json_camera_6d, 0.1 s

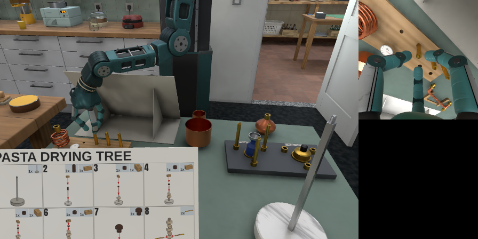R -314 28 842, 1 86 51, 100 -3 3, 28, tips 0 -22 152, 19 11 152, -19 11 152. Base. Camera 550, -1 -86 -51
{"arm": {"position": [-0.314, 0.028, 0.842], "rotation": [-0.036, -0.511, 0.859, 0.999, -0.025, 0.027], "gripper": 0.028, "thumb": [0.000, -0.022, 0.152], "index": [0.019, 0.011, 0.152], "middle": [-0.019, 0.011, 0.152]}, "base": [0.000, 0.000, 0.000]}

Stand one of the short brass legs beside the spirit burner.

{"arm": {"position": [-0.313, 0.046, 0.852], "rotation": [-0.029, -0.511, 0.859, 1.000, -0.021, 0.022], "gripper": 0.024, "thumb": [0.000, -0.020, 0.152], "index": [0.016, 0.009, 0.151], "middle": [-0.017, 0.010, 0.151]}, "base": [0.000, 0.000, 0.000]}
